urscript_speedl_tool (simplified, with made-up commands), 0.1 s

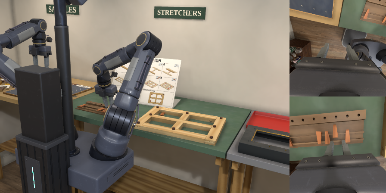R -180 501 1440, 13 97 22, 88 -1 -47, 26. L -546 321 1503, 0 100 0, 92 0 -39, 59. Base. Camera 560, 1 30 95, 100 -2 0

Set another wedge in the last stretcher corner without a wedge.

right: speedl(in_tool([-0.023, -0.117, 0.073, 0.00, 0.00, 0.00]), a=5)
right: rq_move(195)
left: speedl(in_tool([0.001, -0.006, 0.002, 0.00, 0.00, 0.00]), a=5)
left: rq_move(119)
set_base([0.000, 0.000, 0.00])
